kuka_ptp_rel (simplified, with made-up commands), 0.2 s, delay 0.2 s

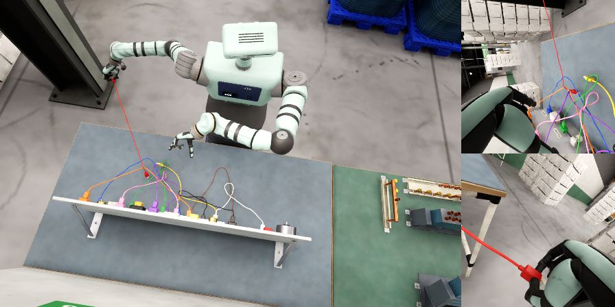R joints -43 26 69 80 90 -64 4, -52 -732 24, 14 6 -99, 42 -91 0, 2, tips 14 28 90, 16 48 92, 5 38 53. L joints 109 19 -83 107 58 -60 36, 398 -209 251, 69 -13 -71, 18 98 0, 60, tips 13 10 103, 13 -89 104, 5 -37 62. Torso joints 237. Base. Camera 764 1 1290, -36 0 -93, -15 99 6

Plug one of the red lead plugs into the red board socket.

R: PTP_REL {A1 -0.21, A2 -0.31, A3 0.11, A4 -0.10, A5 -0.03, A6 0.16, A7 -0.03}
R: GRIP(0.0)
L: GRIP(60.6)
